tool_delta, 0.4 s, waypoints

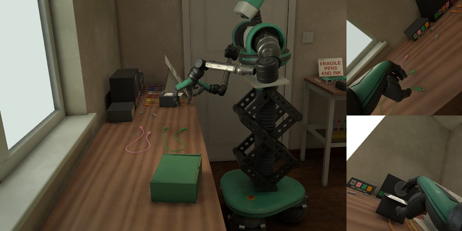R 81 517 2192, -90 43 -13, -44 -89 12, 49, tips 15 15 124, 24 80 125, 6 79 125, -10 40 66, -22 39 59. L 30 459 1704, 1 100 1, 99 -1 -16, 32, tips 15 -23 125, 20 -69 126, 4 -70 126, -12 -70 121, -27 -72 110. Base. Camera 1371, -1 30 96, 100 5 0

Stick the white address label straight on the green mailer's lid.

R490497529481503501503t500498500i500500500m500501501r500501501l501500502 L500500501500500500501t500501500m500501500l500500500 B500500500
